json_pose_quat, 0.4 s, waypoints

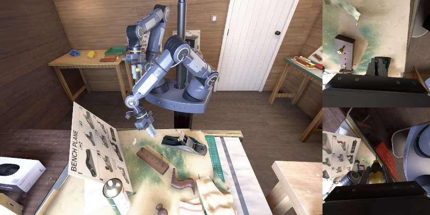R 299 -141 316, 24 6 -97, -96 15 -23, 32. L 460 28 71, -1 43 -90, -100 -4 -1, 9. Base. Camera 939 345 670, -71 -38 -59, -44 90 -5
{"right": {"position": [0.299, -0.141, 0.316], "rotation": [0.114, -0.651, 0.748, -0.056], "gripper": 0.032}, "left": {"position": [0.460, 0.028, 0.071], "rotation": [0.153, -0.705, 0.675, 0.155], "gripper": 0.009}, "base": [0.000, 0.000, 0.000]}

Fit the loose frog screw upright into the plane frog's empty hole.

{"right": {"position": [0.299, -0.140, 0.317], "rotation": [0.113, -0.651, 0.748, -0.058], "gripper": 0.000}, "left": {"position": [0.460, 0.031, 0.095], "rotation": [0.088, -0.736, 0.665, 0.098], "gripper": 0.007}}
